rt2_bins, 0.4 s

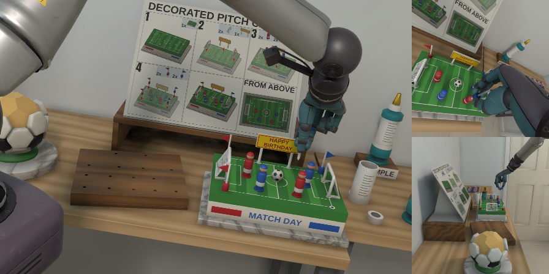R 583 -326 196, 0 5 -100, 100 -3 0, 6, tips 15 35 125, 25 55 126, 6 56 125, -10 41 59, -22 41 54. Camera -269 -376 540, 88 25 -40, 34 -93 15

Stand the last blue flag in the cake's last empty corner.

0 135 76 94 127 127 85 255 128 128 128 128 128 128 128 128 128 128 128 128 128 128 128
